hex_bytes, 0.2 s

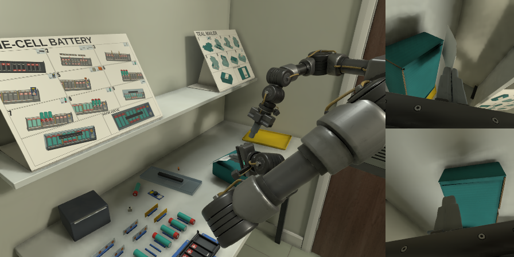R 277 478 1035, -36 93 -1, 65 24 -72, 0. L 158 478 832, -39 36 85, -26 -93 28, 0. Base. Camera 613, 0 39 92, 100 0 0

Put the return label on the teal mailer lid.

800800800800800800FF658E7E58717FA7EF806FFF800800800
